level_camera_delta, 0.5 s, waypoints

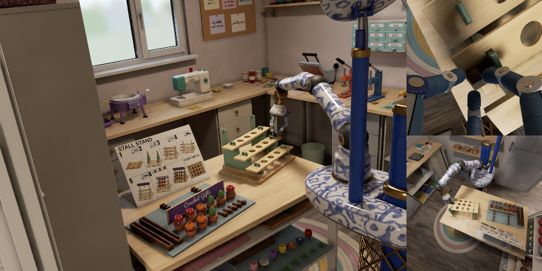R 330 711 1976, -20 97 -11, -97 -17 19, 26, tips 0 -21 146, 18 10 146, -19 10 146. Base. Camera 1661, -3 33 94, 99 10 0

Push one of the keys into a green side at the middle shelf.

R524506532503500488502t500499501i502501500m500500500 B500500500
